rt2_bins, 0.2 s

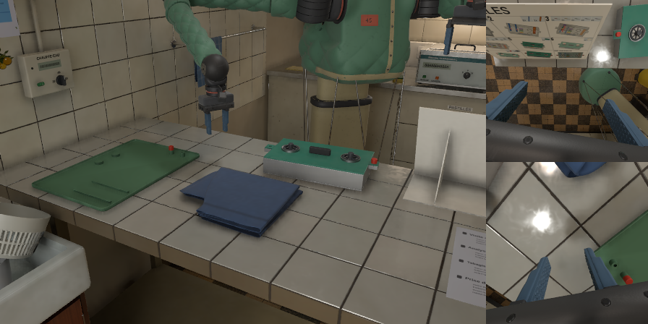R 343 -665 116, 0 0 -100, 32 -95 0, 50. L 657 4 397, 0 0 -100, -81 -59 0, 110. Base. Camera 1707 -849 589, -90 18 -40, 20 98 0

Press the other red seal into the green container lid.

0 107 90 120 128 128 128 138 128 128 128 128 128 128 0 128 128 128
